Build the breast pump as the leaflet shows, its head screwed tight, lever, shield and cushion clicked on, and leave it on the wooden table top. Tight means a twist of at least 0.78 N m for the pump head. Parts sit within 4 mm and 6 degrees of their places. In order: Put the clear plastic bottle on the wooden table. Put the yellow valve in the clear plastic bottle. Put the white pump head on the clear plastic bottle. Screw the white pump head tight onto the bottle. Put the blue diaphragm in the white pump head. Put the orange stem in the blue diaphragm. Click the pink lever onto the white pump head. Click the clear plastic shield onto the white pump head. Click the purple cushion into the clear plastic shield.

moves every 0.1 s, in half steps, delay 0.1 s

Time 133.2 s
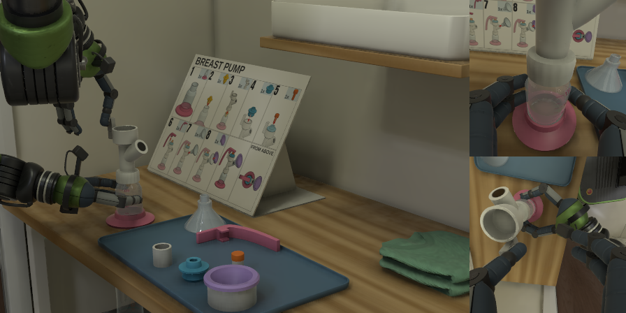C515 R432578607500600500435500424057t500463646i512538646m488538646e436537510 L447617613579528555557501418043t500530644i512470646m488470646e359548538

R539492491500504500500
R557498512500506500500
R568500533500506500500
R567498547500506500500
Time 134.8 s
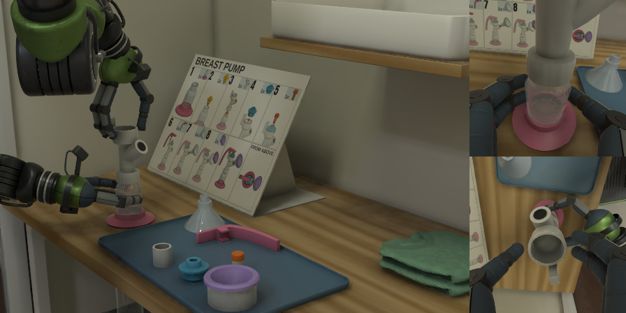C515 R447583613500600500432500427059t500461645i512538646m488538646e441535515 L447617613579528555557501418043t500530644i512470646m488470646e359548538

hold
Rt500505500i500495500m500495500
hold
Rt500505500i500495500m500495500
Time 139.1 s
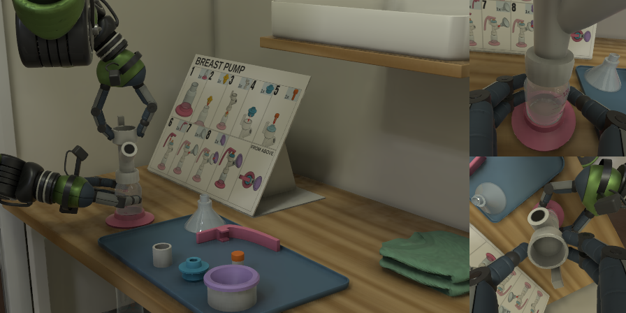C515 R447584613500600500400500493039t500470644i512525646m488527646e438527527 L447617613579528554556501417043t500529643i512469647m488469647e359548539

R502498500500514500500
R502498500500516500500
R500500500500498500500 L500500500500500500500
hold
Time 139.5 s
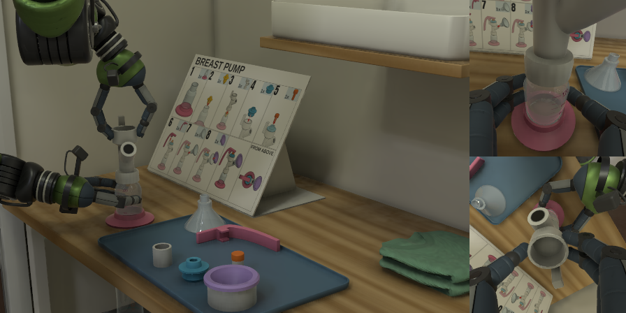C515 R447584613500600500400500497039t500470644i512525646m488527646e438526527 L447617613579528554556501417043t500528643i512468647m488468647e359548539

hold
hold
hold
Rt500520494i500484495m500483495
Rt500502500i500498500m500498500
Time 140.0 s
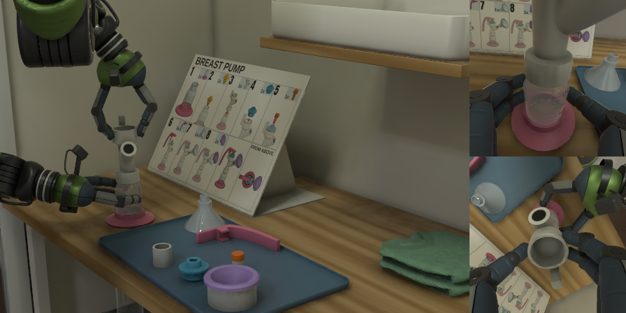C515 R447584614499600499400499493039t500470644i512526646m488527646e438527527 L447617613580528553555502416043t500528643i512468647m488468647e359548539

Rt500499500i500501500m500501500
Rt500498500i500503500m500502500
Rt500498500i500503500m500503500
hold
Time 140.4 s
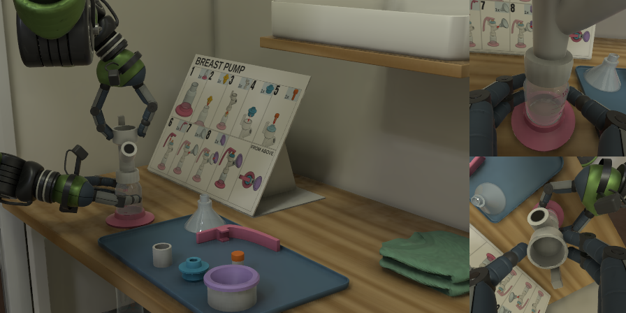C515 R447584614500600500400500494044t500467645i512528646m488530646e438527527 L447617613580528553555502417043t500528643i512468647m488468647e359548539

hold
Ri500501500
R500484496
R502456496
R512438477500504500500
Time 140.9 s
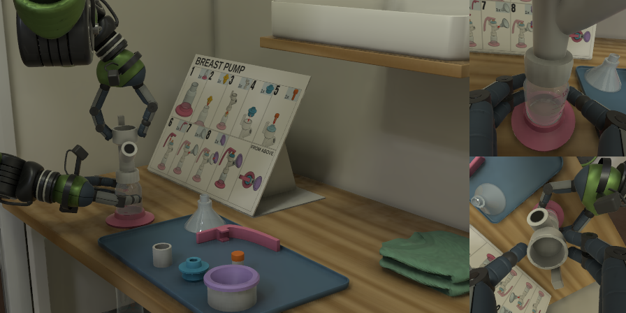C515 R447584614500600499400500495047t500466645i512530646m488531646e438527527 L447617613580528554556502417043t500528643i512468647m488468647e359548538

R530444438500512500500
R549476397498520502500i500503500m500501500
R563512370498524502500m500502500
R568542362498526502500i500503500 L500500496500504500500
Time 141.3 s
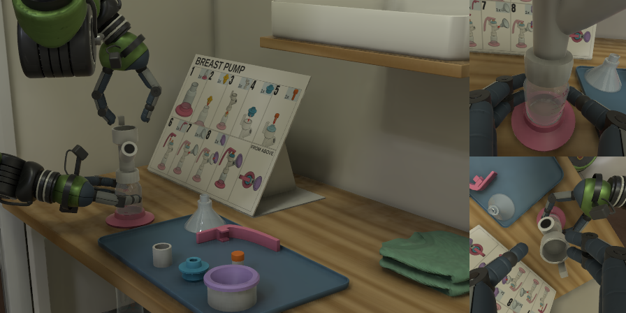C515 R451575606499600500400499500047t500466645i512530646m488532646e440531521 L447617613580527554556501417043t500528643i512468647m488468647e359548538

R568560360498526500500 L500500498500514500500
R565570364500526500500t500506501i500495500m500494500 L498498500500528500500
R563574364500526498500t500509501i500492500m500490500 L498498504500542500500
R561576366500526498500t500503500i500497500m500497500 L496500506500552500500
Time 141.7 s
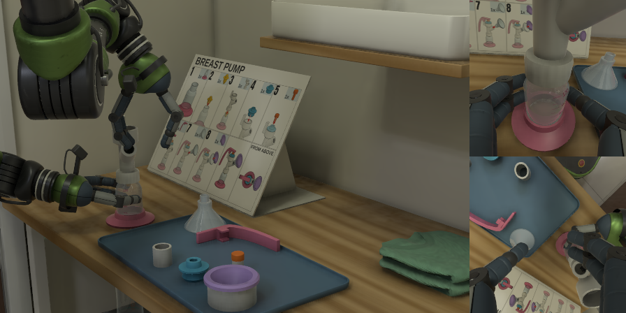C515 R462584583498600499401499515047t500467645i512532646m488532646e444542501 L447617613583527548550502413043t500528643i512468647m488468647e360548541

R561576366498526498500t500514496i500488498m500489498 L496500506500558500500
R559576366500526498500t500503500i500496500m500497500 L496500506500554500500
R557574366500526498500t500512497i500491498m500490498 L498502504498548502500
R551566375500524498500t500497502i500501501m500501501 L498502502498534502500
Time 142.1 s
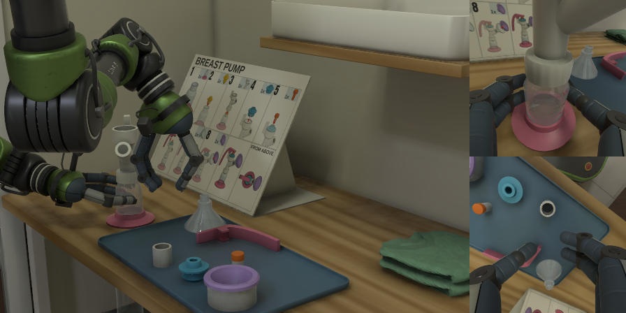C515 R473597561499600500405499530026t500479644i512522645m488522646e446547481 L446617613594527521522502402043t500529643i512468647m488468647e366545558

R543556395500522498500 L498502498500522502500
R531540424500516498500 L498502496500510500500
R517522457
hold
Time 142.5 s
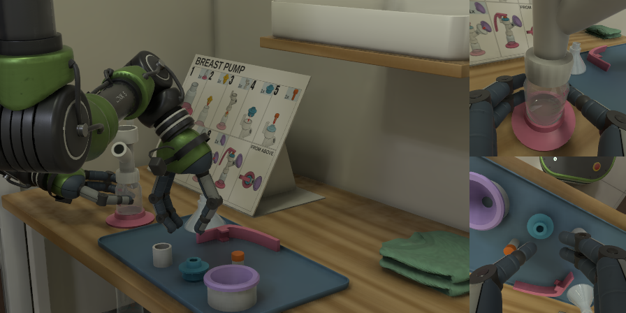C515 R481607543500600500409500542028t500477645i512522646m488522646e444548466 L446617614596527507507502400043t500529643i512468647m488468647e370541570

R500502494
hold
hold
hold
hold
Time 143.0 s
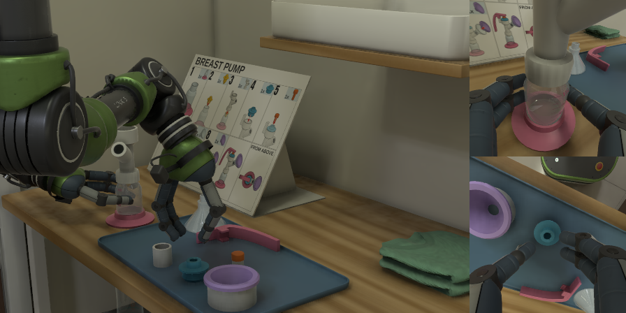C515 R481608540500600500410500543029t500476646i512523646m488523647e443548465 L446617614596527506506501400043t500529643i512468647m488468647e370540570

hold
R498498498
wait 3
R502512502
R506528504500498500500
R506544504
R506552502500496500500
